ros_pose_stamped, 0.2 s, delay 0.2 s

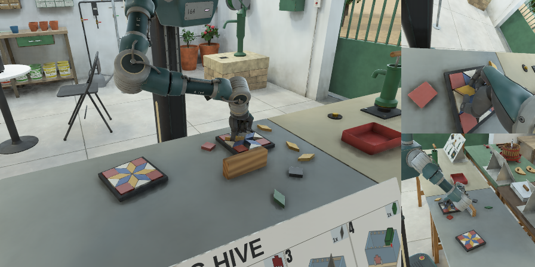R 340 -32 822, 5 -14 -99, -48 86 -15, 13, tips 17 27 107, 17 65 108, 6 45 63, -10 42 56, -22 41 51. Base. Camera 956 -732 1312, -68 59 -45, 67 75 -3
pose: {position: {x: 0.3402, y: -0.0317, z: 0.8224}, orientation: {x: -0.251, y: 0.965, z: -0.077, w: 0.007}}
gripper: {position: 0.0127}
thumb: {thumb_x: 0.0175, thumb_y: 0.0271, thumb_z: 0.1069}
index: {index_x: 0.0175, index_y: 0.0648, index_z: 0.1081}
middle: {middle_x: 0.0063, middle_y: 0.0449, middle_z: 0.0629}
ring: {ring_x: -0.0099, ring_y: 0.0423, ring_z: 0.0563}
little: {little_x: -0.0217, little_y: 0.0409, little_z: 0.0511}
base: {forward: 0.0000, left: 0.0000, turn_left: 0.000}

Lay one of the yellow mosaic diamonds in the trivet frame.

pose: {position: {x: 0.3415, y: -0.0287, z: 0.8213}, orientation: {x: -0.252, y: 0.967, z: -0.047, w: -0.001}}
gripper: {position: 0.0000}
thumb: {thumb_x: 0.0181, thumb_y: 0.0306, thumb_z: 0.1052}
index: {index_x: 0.0185, index_y: 0.0588, index_z: 0.1056}
middle: {middle_x: 0.0063, middle_y: 0.0450, middle_z: 0.0629}
ring: {ring_x: -0.0100, ring_y: 0.0425, ring_z: 0.0562}
little: {little_x: -0.0209, little_y: 0.0401, little_z: 0.0517}
base: {forward: 0.0000, left: -0.0001, turn_left: 0.000}
